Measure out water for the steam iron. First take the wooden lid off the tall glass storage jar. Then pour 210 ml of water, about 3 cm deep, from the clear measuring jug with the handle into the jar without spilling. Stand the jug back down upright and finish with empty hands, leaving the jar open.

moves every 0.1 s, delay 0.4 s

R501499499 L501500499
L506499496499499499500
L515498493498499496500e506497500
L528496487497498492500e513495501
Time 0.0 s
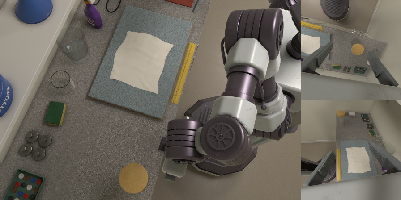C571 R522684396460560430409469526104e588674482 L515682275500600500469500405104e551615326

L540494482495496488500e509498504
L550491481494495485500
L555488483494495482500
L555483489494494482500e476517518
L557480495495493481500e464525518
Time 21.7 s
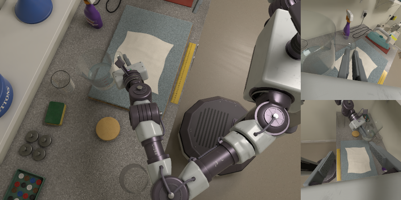C571 R521684396460560430408469526104e588674482 L477722365475542587596496529009e516692246

L537500460501513498500
L537501460501512497500
L537501459501511497500
L535500459501509497500
L534499459501507497500
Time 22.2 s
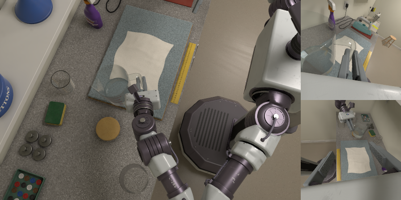C571 R521684396460560430408469526104e588674482 L496723345499540592599491505009e534692229

L533499459501506496500
L533499458501504495500
L532498457501503495500
L531497457501502495500
L529496457501500495500e543502492
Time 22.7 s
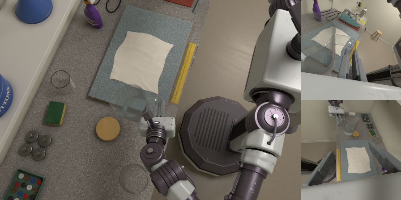C571 R521684396460560430408469526104e588674482 L511723325513538591598484493009e554693218

L528495457501499495500
L527494457501497495500
L524493456500495494500
L522493455500493494500
L517491456499492493500
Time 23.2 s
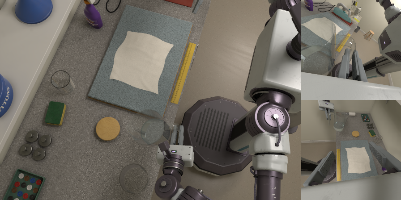C571 R521684396460560430408469526104e588674482 L526723303518535592596473492009e578693212

L511490459499491490500
L501488471500494487500
L492487484502497486500
L487487493503499487500
L488489497503499488500
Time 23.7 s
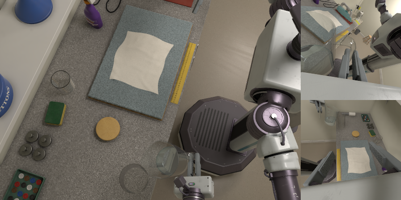C571 R522684396460560430409469526104e588674482 L535719280510535593591459505009e596686213

L492491499502500491500
L496493500501500495500
L499495500501500498500
hold
hold
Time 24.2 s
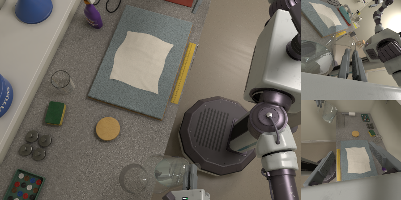C571 R521684396460560430408469526104e588674482 L530715275515528595579439506009e587682213

hold
hold
L502499501501500501500
L502499503
L502499504
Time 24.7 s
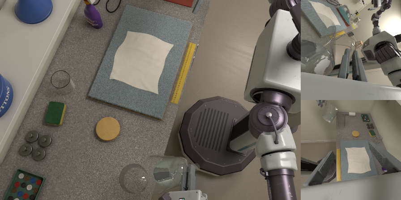C571 R521684396460560430408469526104e588674482 L529714275516527595577437505009e585682213

hold
hold
hold
L495494502500498495500
L489490503501496489500
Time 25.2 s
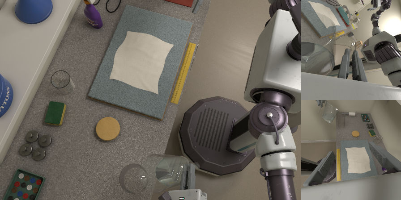C571 R521684396460560430408469526104e588674482 L529714276516526595577437505009e586683213

L485487503502495487500
L485487502503496487500
L486486502503497488500
L486486502503496488500
L487486502503496488500
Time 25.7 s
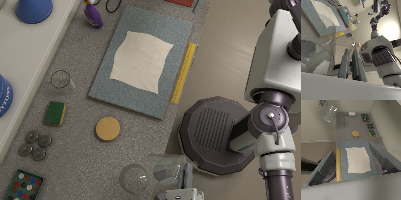C571 R521684396460560430408469526104e588674482 L525711276515524596568427507009e583686212

L488487501504496488500
L491490502503497491500
L493492502502497494500
L494493501502498495500
L495494500502499495500
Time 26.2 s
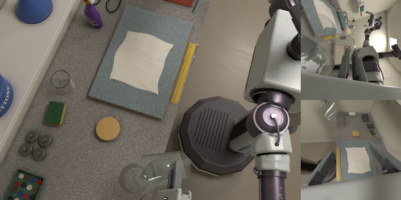C571 R521684396460560430408469526104e588674482 L517705277513515598549413507009e576691212

L496494499502499495500
L496494499502499495500
L496494499502500495500
L496495499501500495500
L496496499501500496500
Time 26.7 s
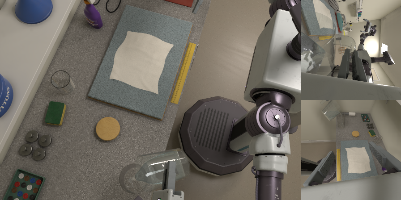C571 R521684396460560430408469526104e588674482 L513702277512510599537407505009e574694213

L497495499501500497500
L498496500501500497500
L498496500501500497500
L498496500501500498500
L499497500501500498500
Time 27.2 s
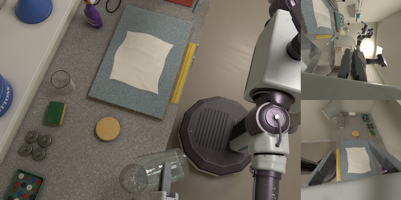C571 R521684396460560430408469526104e588674482 L511701276512507599530405503009e571693213

hold
hold
hold
hold
hold
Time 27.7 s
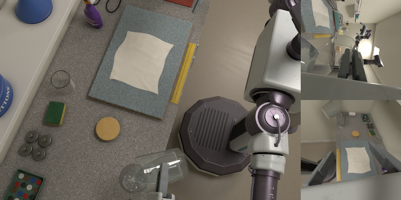C571 R521684396460560430408469526104e588674482 L509700276513505599526404501009e569693214

hold
hold
hold
hold
hold
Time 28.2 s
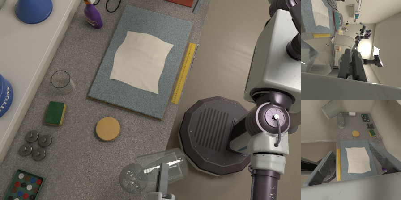C571 R521684396460560430408469526104e588674482 L509700276513505599526404501009e569693214

hold
L502499501
L508502501499501504500
L514505502497502509500
L519508503496503514500
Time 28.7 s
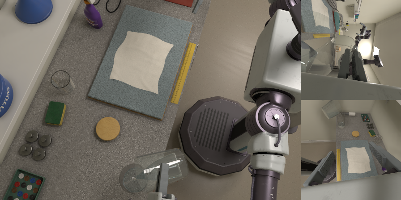C571 R521684396460560430408469526104e588674482 L509700276513505599526404501009e569693214

L521510503496503516500e512492499
L521512503496503516500
L519513502496503516500
L517512501496504514500
L515509500497503512500
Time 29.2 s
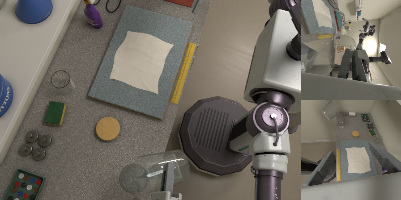C571 R521684396460560430408469526104e588674482 L515703276514512598543410505009e574690213

L510505501498502507500
hold
hold
hold
hold
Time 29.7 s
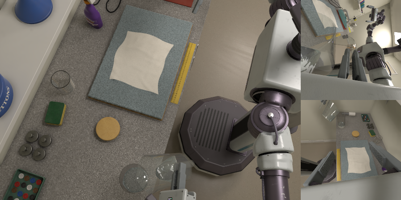C571 R521684396460560430408469526104e588674482 L523709276515521597562422507009e581685212

hold
hold
hold
hold
hold
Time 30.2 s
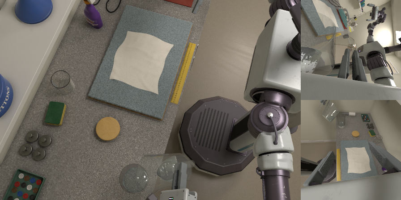C571 R521684396460560430408469526104e588674482 L523709276516521597562422507009e580685213

hold
L505501501500500503500
L508503501499500506500
L512506501498501510500
L515508501497501514500
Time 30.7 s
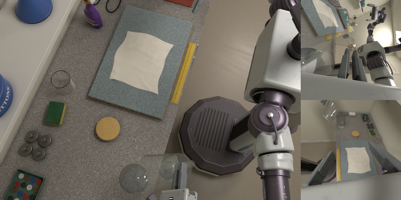C571 R521684396460560430408469526104e588674482 L523709276516521597562422507009e580685213

L519511502497501516500
L521513502496502518500
L522513504496502519500
L518513508497503519500
L509511521499507517500
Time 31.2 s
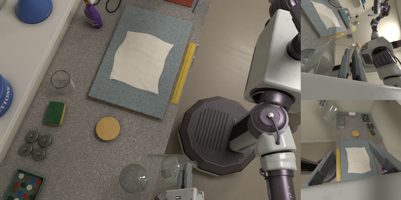C571 R521684396460560430408469526104e588674482 L528713277512527596576435509009e589684213

L500510535500510515500e485516498
L489508546501511512500e467520497
L481506549501510509500e455517497
L477504550501508508500
L475503550500505508500
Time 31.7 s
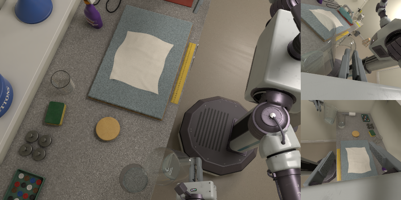C571 R522684396460560430409469526104e588674482 L535720285512533594593462502009e595687213

L472501549500502508500
L470500549500500508500
L469500548499497507500
L468499548499496507500
L465498548499494507500
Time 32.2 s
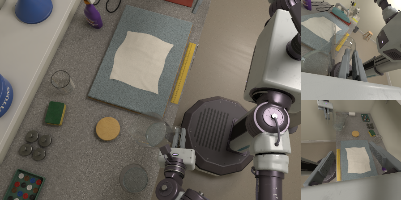C571 R521684396460560430408469526104e588674482 L522723310519535592596476489009e569692213

L464497547499493507500
L463496546499491506500
L462495546499489505500
L462495545499487505500e459499528
L461495546499485505500e460498532
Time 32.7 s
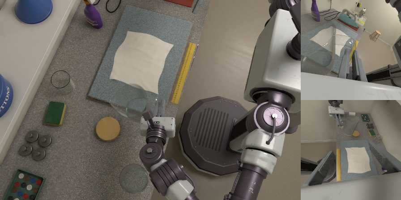C571 R521684396460560430408469526104e588674482 L505724335509539592599487496009e544693222

L460496545499484504500e460497534
L460497545499483504500
L460497545499481503500
L461499545499480503500
L462501544499480502500
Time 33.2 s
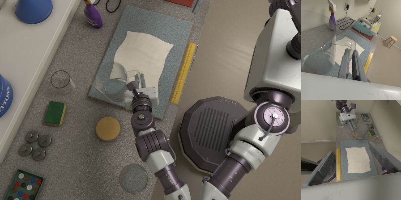C571 R521684396460560430409469526104e588674482 L484723358486541590598494518009e523693237

L462503544500480502500
L464505544500480502500
L466508545499480502500e474500567
L468509545499480501500e479499571
L470511545500481501500e486502572
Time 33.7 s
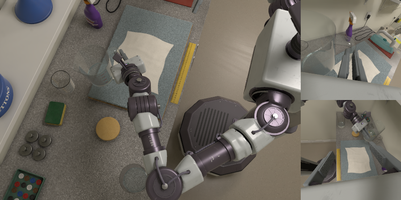C571 R521684396460560430409469526104e588674482 L464723381456541580587498549009e506693262

L472514544500481501500
L473515543500481501500
L475516540500481501500
L476519535499481501500
L473526529499485501500
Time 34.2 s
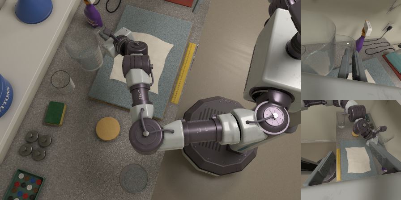C571 R521684396460560430408469526104e588674482 L447730405432541561566499575009e496694296

L470533524498490501500
L467537516497496502500
L469537511497501502500
L477533504
L487529501499501501500
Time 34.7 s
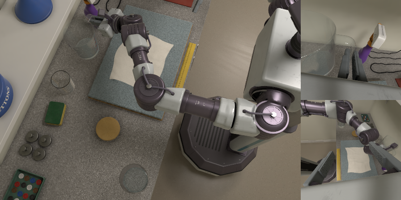C571 R522684397460560430409469526104e588674482 L430744424418541539543502590009e501701330

L496520499
L501515498499500501521
L502507497
hold
L501499497500500500500
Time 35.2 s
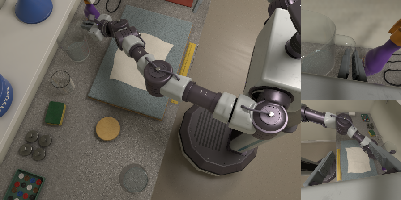C571 R521684396460560430408469526104e588674482 L421759427418541540545504589009e508710342

hold
L501499498
hold
hold
hold
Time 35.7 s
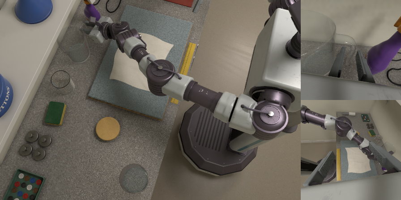C571 R522684396460560430409469526104e588674482 L421761427418541540545505589030e509712343

hold
hold
L501499496
L501498495
L501498495
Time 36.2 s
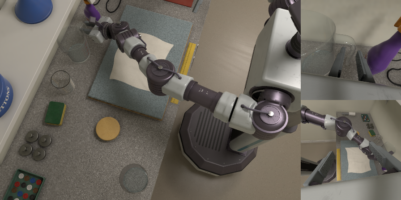C571 R522684396460560430409469526104e588674482 L421761427418541540545505589030e509712343

L502498497
hold
hold
L507496495
L514492492
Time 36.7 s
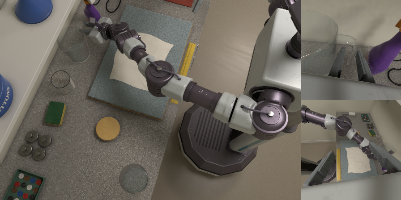C571 R522684396460560430409469526104e588674482 L421761426418541540545505589030e508712342

L523488487
L531484484500500499540
L537480480500500499540
L540479479500500500540
L540480480500500500540
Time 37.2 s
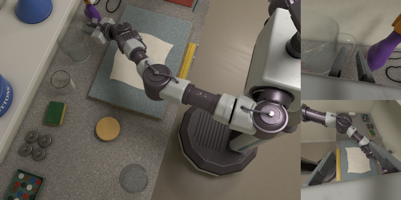C571 R521684396460559430408469526104e588674482 L426759424418541540545505589030e505709335

L535482483500500500540
L526486487500500500540
L518490490500499500540
L510494494500499500533
hold
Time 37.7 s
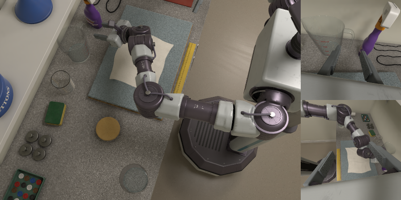C571 R522684396460559430409469526104e588674482 L446749415418541540546505589062e499707319

hold
hold
hold
hold
L501500499
